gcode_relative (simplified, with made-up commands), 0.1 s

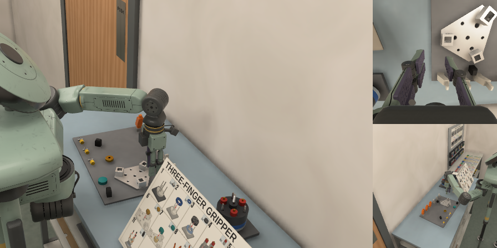R 592 90 113, 1 0 -100, 9 100 0, 37. Base. Camera -15 -936 1014, 49 70 -52, 84 -53 9

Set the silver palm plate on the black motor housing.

G91 G1 X-4.6 Y6.9 Z-9.3
